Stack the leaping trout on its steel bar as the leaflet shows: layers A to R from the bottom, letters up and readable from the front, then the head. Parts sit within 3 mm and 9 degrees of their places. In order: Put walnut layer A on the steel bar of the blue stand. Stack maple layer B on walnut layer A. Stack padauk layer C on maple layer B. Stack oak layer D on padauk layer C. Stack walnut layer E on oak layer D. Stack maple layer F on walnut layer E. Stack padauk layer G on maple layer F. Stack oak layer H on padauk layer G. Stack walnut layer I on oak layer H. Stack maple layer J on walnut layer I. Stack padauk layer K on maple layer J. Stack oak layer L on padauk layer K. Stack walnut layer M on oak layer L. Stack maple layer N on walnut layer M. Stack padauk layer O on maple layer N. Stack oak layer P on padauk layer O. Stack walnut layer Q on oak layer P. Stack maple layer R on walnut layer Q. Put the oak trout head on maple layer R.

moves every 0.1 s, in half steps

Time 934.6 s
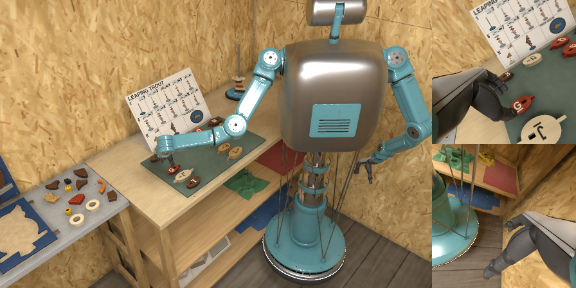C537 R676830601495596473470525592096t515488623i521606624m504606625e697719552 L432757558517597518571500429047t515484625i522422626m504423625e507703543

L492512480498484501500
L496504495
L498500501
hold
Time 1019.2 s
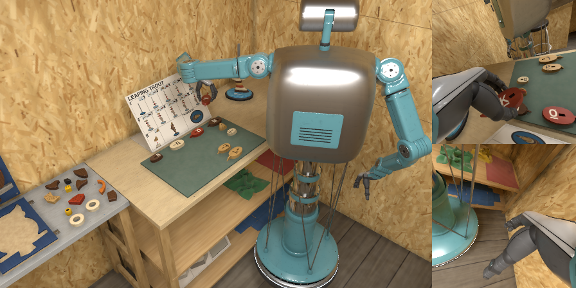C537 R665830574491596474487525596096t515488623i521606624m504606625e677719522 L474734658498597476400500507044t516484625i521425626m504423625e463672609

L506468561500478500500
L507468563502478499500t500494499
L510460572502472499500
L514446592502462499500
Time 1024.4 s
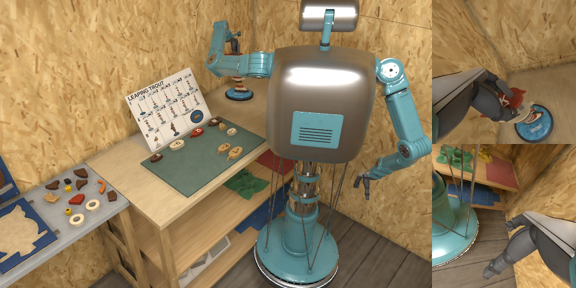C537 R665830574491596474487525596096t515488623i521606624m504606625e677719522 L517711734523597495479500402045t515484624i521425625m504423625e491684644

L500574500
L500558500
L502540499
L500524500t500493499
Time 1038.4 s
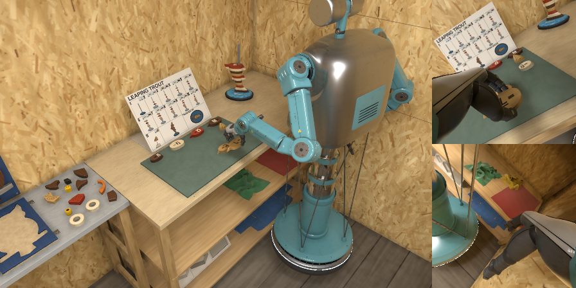C537 R663830654513596475420525555096t515488623i521606624m504606625e709719628 L510754590515597518576500435044t515484624i521425625m504423625e570712514

L422456553500508500500
L411448563500510500500
L407444566500510500500
L406442567500510500500
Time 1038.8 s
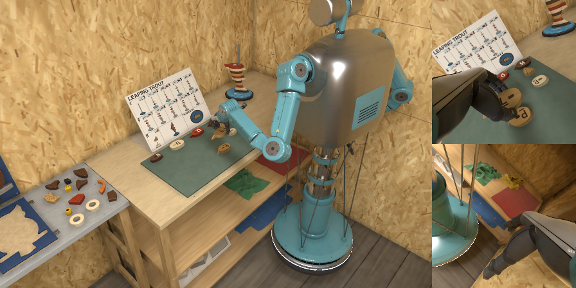C537 R663830654513596475420525555096t515488623i521606624m504606625e709719628 L492744603516597516571500430044t515484624i521425625m504423625e543715522

L406442567500510500500
L407444564501510502500
L416450559501510502500
L436462545501508502500
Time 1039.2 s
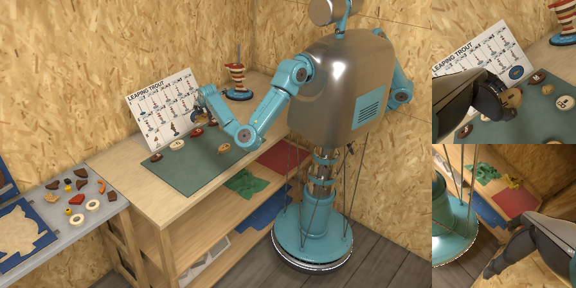C537 R663830654513596475420525555096t515488623i521606624m504606625e709719628 L473732617518597515566499424044t515484624i521425625m504423625e518708534

L460476527
L481488514502502499500
hold
hold
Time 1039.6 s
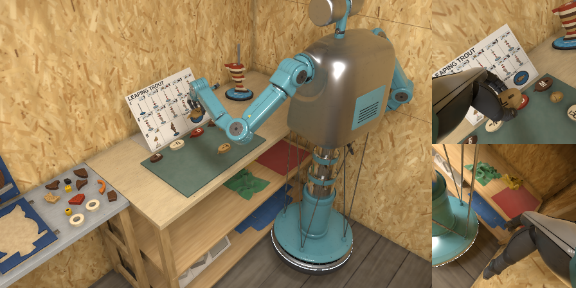C537 R663830654513596475420525555096t515488623i521606624m504606625e709719628 L467729621518597515564500423044t515484624i521425625m504423625e512705539

L502502499501500502500
hold
B500500499
B499502494
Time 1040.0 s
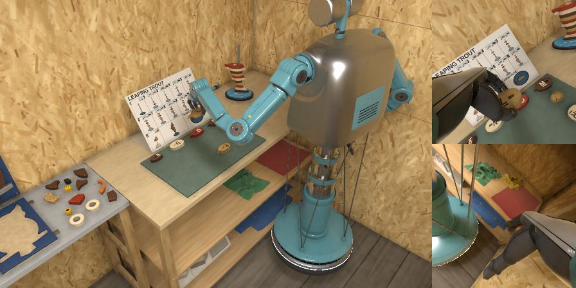C537 R663830654513596475420525555096t515488623i521606624m504606625e709719628 L467729621517597515564500423044t515484624i521425625m504423625e512706539

B497505485
B495508474
B493511463
B491514453
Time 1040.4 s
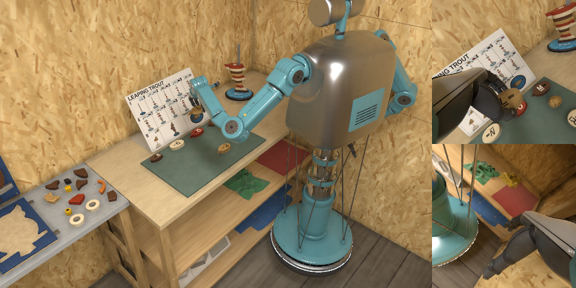C537 R666830647511596474425525561096t515488623i521606624m504606625e710719618 L468729629519597513558500418044t515484624i521425625m504423625e507706543

B490516444
B489518437
B488520432
B487522428
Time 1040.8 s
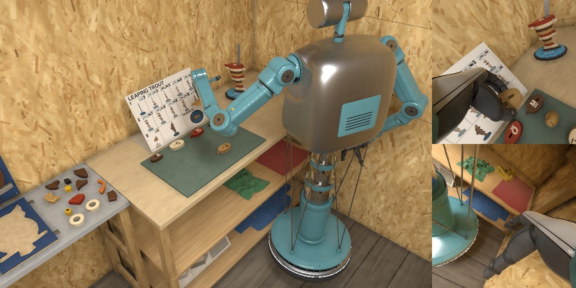C537 R671830629506596473438525574096t515488623i521606624m504606625e708719592 L473729649521597510541500409044t515484624i521425625m504423625e495706557

B487523425
B487523423
Lt502493499 B487522424
B487522426
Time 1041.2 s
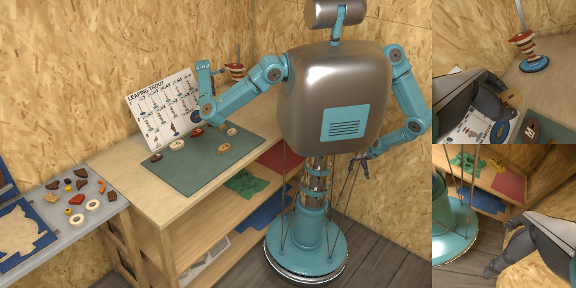C537 R672829605499596472457525587096t515488623i521606624m504606625e700719560 L485729671522597504519500402044t515484624i521425625m504423625e485706577

B487521430
B488519435
B490517441
B491515449
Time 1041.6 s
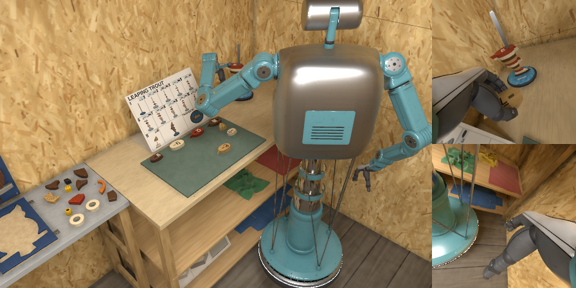C537 R669829585494596473475525594096t515488623i521606624m504606625e687719536 L499729687523597500498500400044t516484624i521425625m504423625e479706596

Lt499493499m500502500 B493512459
B494509469
B496506479
B498503490
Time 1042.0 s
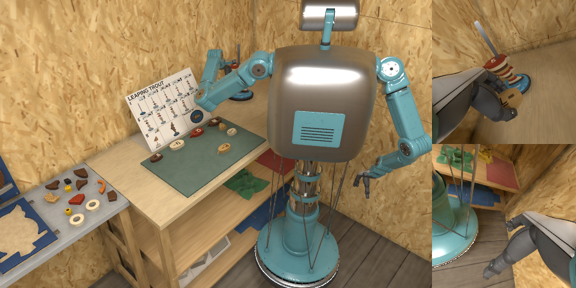C537 R666829576491596474485525596096t515488623i521606624m504606625e678719524 L506729694523597498489500401044t515484624i521425625m504423625e478706605

hold
hold
hold
hold
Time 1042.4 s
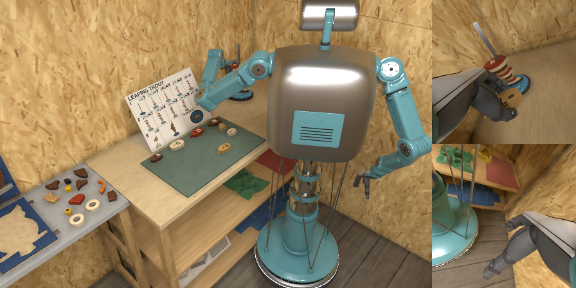C537 R666830575491596474486525596096t515488623i521606624m504606625e678719524 L507729695523597497488500401044t515484624i521425625m504423625e478706606

L500486506
L501468516500502500500
L501442529500504500500
L502418541500504500500
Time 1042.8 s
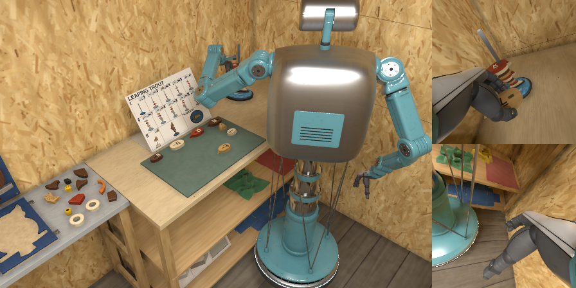C537 R666830575491596474486525596096t515488623i521606624m504606625e678719524 L507725697523597497487500401044t515484624i521425625m504423625e477702611

L503402549500504500500
L502394554500506500500
L502392554500506500500
L502394554500506500500
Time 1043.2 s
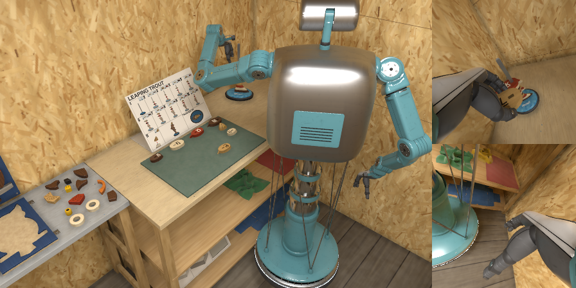C537 R666830575491596474486525596096t515488623i521606624m504606625e678719524 L508701709522597496482500402044t515484624i521425625m504423625e478690627

L503408558502504499500
L506426565502504499500
L506456574502504499500
L506480580
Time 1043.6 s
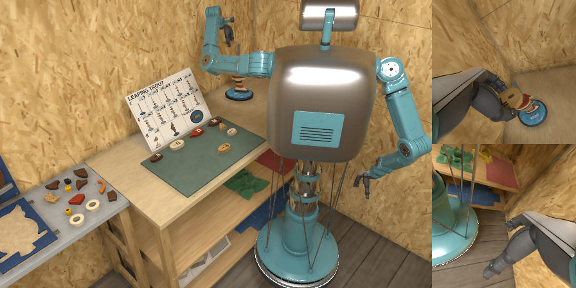C537 R666830575491596474486525596096t515488623i521606624m504606625e678719524 L509686723523597494479499402044t515484624i521425625m504423625e487679643

L504496580503502501500
L504500574
L503502556
L502502535
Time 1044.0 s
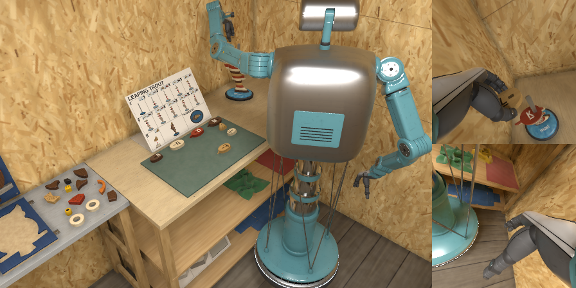C537 R666830575491596474486525596096t515488623i521606624m504606625e678719524 L510685738523597494477499403044t515484624i521425625m504423626e498669653

L501502516
L500500506502500499500
hold
hold
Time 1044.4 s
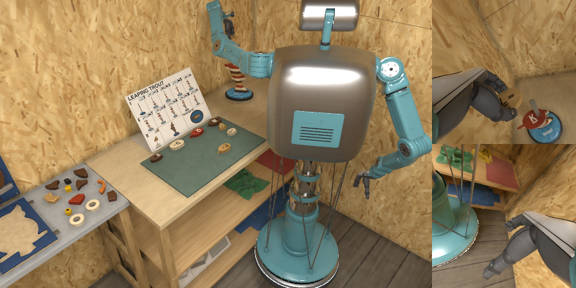C537 R666830575491596474486525596096t515488623i521606624m504606625e678719524 L510685740523597495477500403044t515484624i521425625m504423626e500667655

hold
hold
hold
L507500496501500504500
L514502490500498506500
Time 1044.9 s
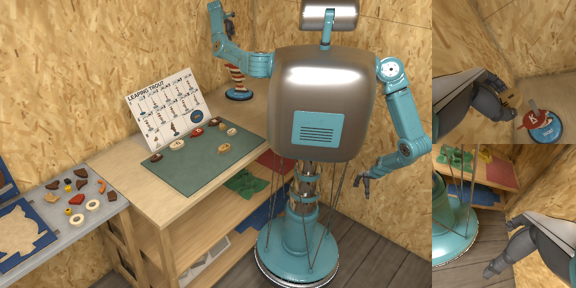C537 R666830575491596474486525596096t515488623i521606624m504606625e678719524 L511685739521598496478500403044t515484624i521425625m504423626e500668654

L522504483500498506500
L527504479502498506500
L525506480
L521506481
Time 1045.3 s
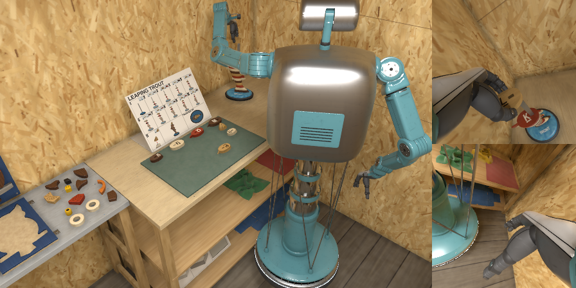C537 R666830575491596474486525596096t515488623i521606624m504606625e678719524 L515686736518598497479501402044t515484624i521425625m504423626e497674652

L515508487
L508510493500498500500
L503512497
L500512500
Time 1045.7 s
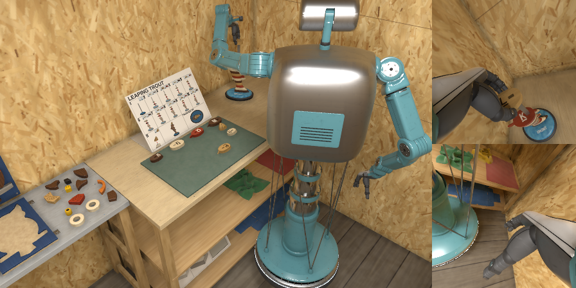C537 R666830575491596474486525596096t515488623i521606624m504606625e678719524 L518688734518598497480501402044t515484624i521425625m504423626e496677650

L500512500
L500512500
hold
hold
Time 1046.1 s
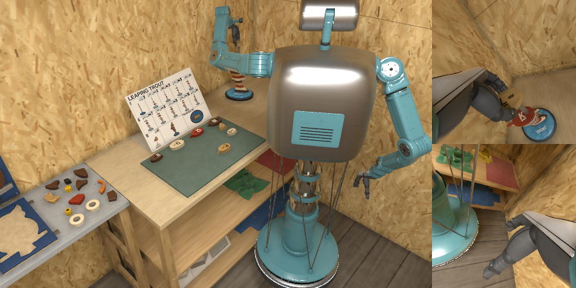C537 R666830575491596474486525596096t515488623i521606624m504606625e678719524 L518691734518598497480500402044t515484624i521425625m504423626e496678650

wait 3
L500506500
L500514500
L498524501499500498500
L497532499499500496500
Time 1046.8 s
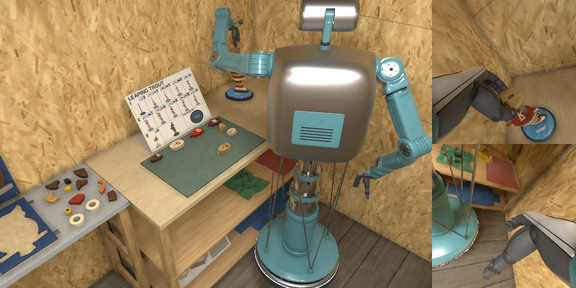C537 R666830575491596474486525596096t515488623i521606624m504606625e678719524 L518693734518598497480500402044t515484624i521425625m504423626e496680649

L497542499498500494500
L498550501498500494500
L498558501499500496500
L498564501
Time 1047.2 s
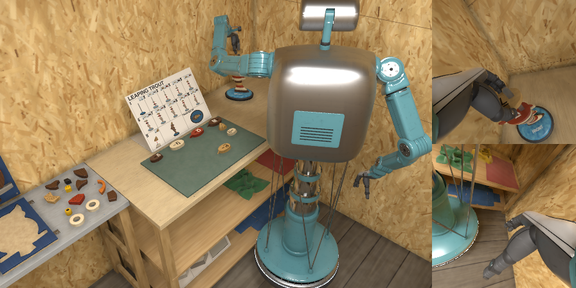C537 R666830575491596474486525596096t515488623i521606624m504606625e678719524 L517702734522597495480500402044t515484624i521425625m504423626e495685647

L500568500
L500568500
L499556498
L499540498
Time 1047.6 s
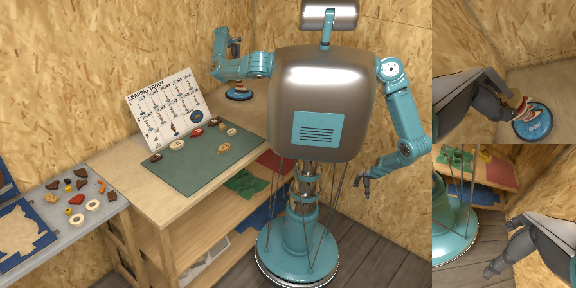C537 R666830575491596474486525596096t515488623i521606624m504606625e678719524 L517718733522597495480500402044t515484624i521425625m504423626e495691644

L500524500
L500514500
L500506500t501493499m500503499
hold
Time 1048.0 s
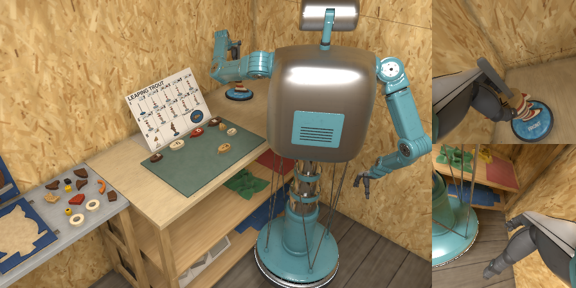C537 R666830575491596474486525596096t515488623i521606624m504606625e678719524 L517721733522597496480500402044t515484624i521425625m504423625e496692643

hold
Lt500496500i500502500m500501500
L500500500t499500500i500499500m500500501
Lt500501500m500499500
L498500501t500502500i500498500m500498500
L492494502t500502500i500498500m500497500
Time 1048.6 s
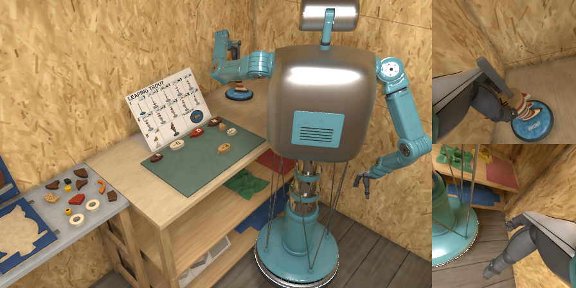C537 R666830575491596474486525596096t515488623i521606624m504606625e678719524 L517721733522597495480500402047t516485624i521424625m504422626e496692643

L484486503t500503500i500497500m500497500
L472472504t500504500i500494500m500495500
L460464506
L452462500500498500500
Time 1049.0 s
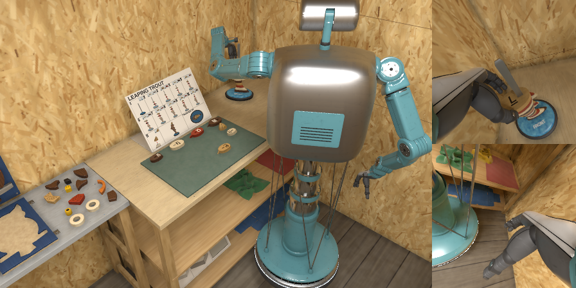C537 R666830575491596474486525596096t515488623i521606624m504606625e678719524 L513717734522597495480500402055t515489624i521419625m504418626e495689645

L451468484500494500500
L454484452500484500500
L457502421500476500500
L461512401500472500500
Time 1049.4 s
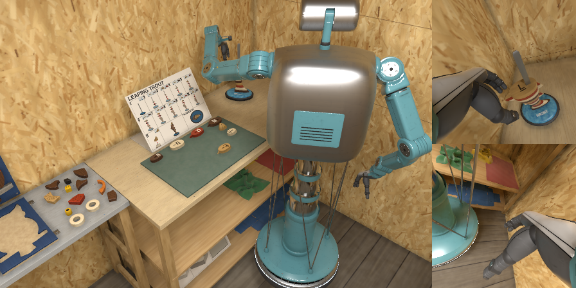C537 R666830575491596474486525596096t515488623i521606624m504606625e678719524 L503712728522597497488500401058t515490624i521417625m504416626e485690635

L468516395499472498500e434524387
L469524394499472498500e458536390
L469532394497472499500e477544392
L468546397497472499500e494552393
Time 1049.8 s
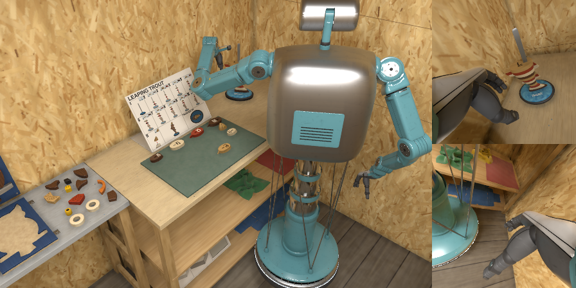C537 R666830575491596474486525596096t515488623i521606624m504606625e678719524 L494717703523597503511501401058t515490624i521417625m504416626e474697611

L470562403498472501500
L469578407498474501500
L470586411498474501500
L471588413498474501500
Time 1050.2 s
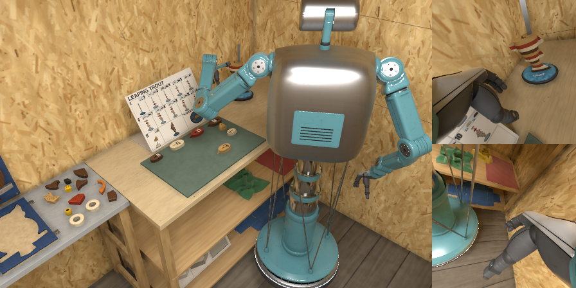C537 R666830575491596474486525596096t515488623i521606624m504606625e678719524 L489730686522597507528501404058t515490624i521417625m504416626e479710588

L473588412498476501500
L474584416498478501500
L476578422498478501500
L477566425500474500500
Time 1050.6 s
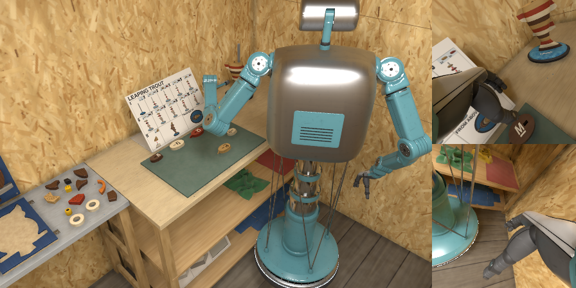C537 R666830575491596474486525596096t515488623i521606624m504606625e678719524 L483748668520597510545500411058t515490624i521417625m504416626e490716568

L478554427500470500500
L483538438498472501500
L488526455498476501500
L493514477500486500500
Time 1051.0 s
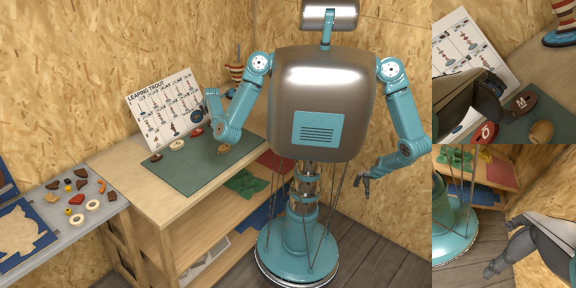C537 R666830575491596474486525596096t515488623i521606624m504606625e678719524 L478758654518597514562500421058t515490624i521417625m504416626e501719557

L497506490
hold
hold
hold
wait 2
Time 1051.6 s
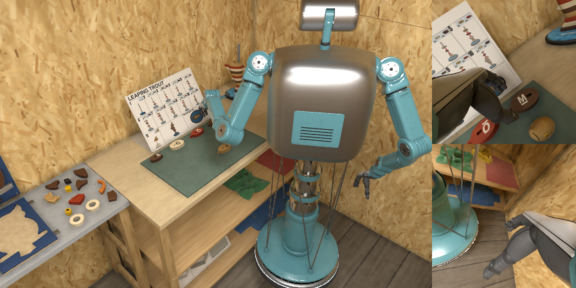C537 R666830575491596474486525596096t515488623i521606624m504606625e678719524 L478759652517597515565500424058t515490624i521417625m504416626e502719556

L504504505
L509508510
L518518517
L524524524
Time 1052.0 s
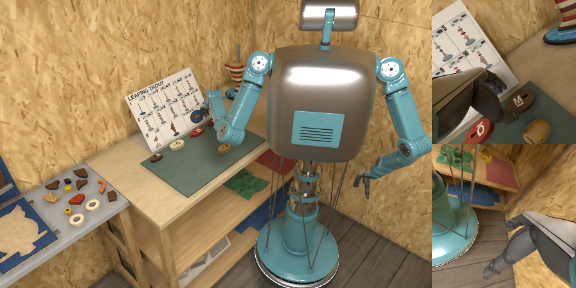C537 R666830575491596474486525596096t515488623i521606624m504606625e678719524 L480762655517597515565500424058t515490624i521417625m504416626e503721557

L524528524
L519528519
L512526513
L509522508
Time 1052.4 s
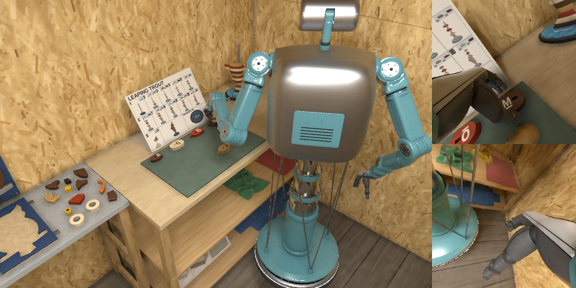C537 R666830575491596474486525596096t515488623i521606624m504606625e678719524 L484767658517597515565500424058t515490624i521417625m504416626e507724561

L505516503
L503510501
L502506499
L503504497
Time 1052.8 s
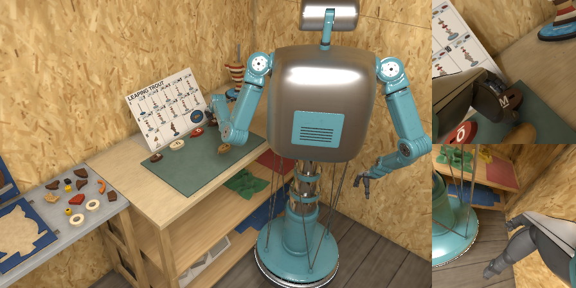C537 R666830575491596474486525596096t515488623i521606624m504606625e678719524 L484769659517597515565500424058t515490624i521417625m504416626e508724561

L501504497
L499504503
L497506503
L498508501
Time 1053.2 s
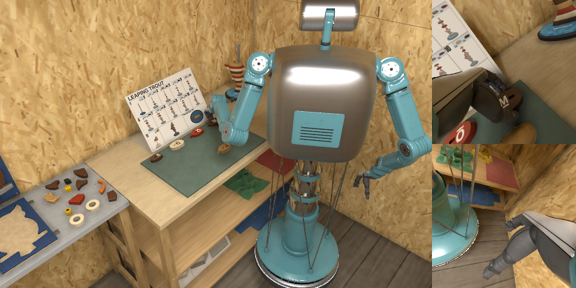C537 R666830575491596474486525596096t515488623i521606624m504606625e678719524 L484770659517597515565501424057t515490624i521417625m505418625e508725562

L500508500
hold
Lm499497501
hold
Lt500496500i500503500m499501501
L499504498t500494500i500505500m500504501
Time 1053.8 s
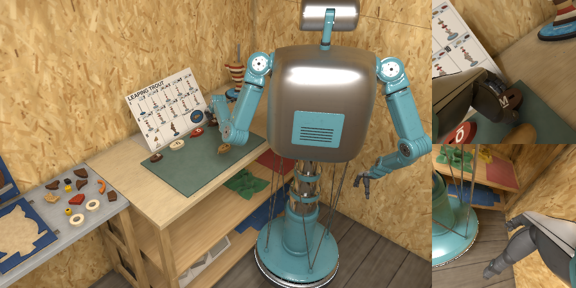C537 R666830575491596474486525596096t515488623i521606624m504606625e678719524 L484770659517597516565501424054t516488624i521419625m504418625e508725562

L499500498i500505500
Lt500495500i500505500m500505500
Li500505500m500505500
Lt499496500i500505500m500505500
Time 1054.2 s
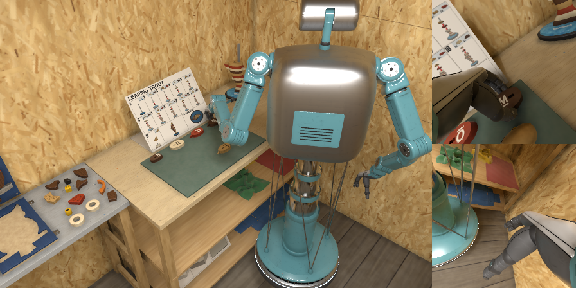C537 R666830575491596474486525596096t515488623i521606624m504606625e678719524 L484770659517597515565500424046t516484624i521424625m504422625e508724562

Lt499501500i500499500m500502500
Lt500496500i500501500
Lt501493499i499503499
Li499504499
L500500500t500493499i500505499m500503499
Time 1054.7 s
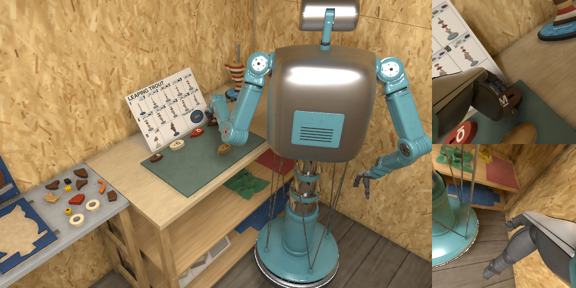C537 R666830575491596474486525596096t515488623i521606624m504606625e678719524 L484770659517597515565500424044t515483624i521424625m504423625e508724562

L500490500i500505500
L500474500
L500452500
L500440500
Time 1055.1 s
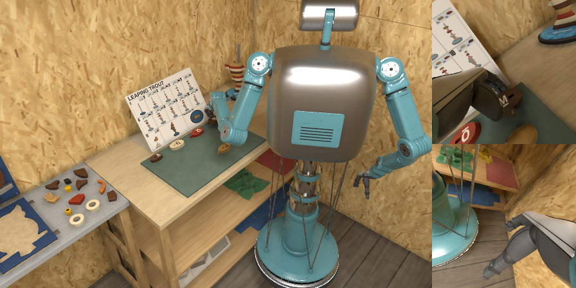C537 R666830575491596474486525596096t515488623i521606624m504606625e678719524 L484766659517597515565500424044t515483624i521425625m504423625e506724561

L501446502
L500464500
L500482500
hold
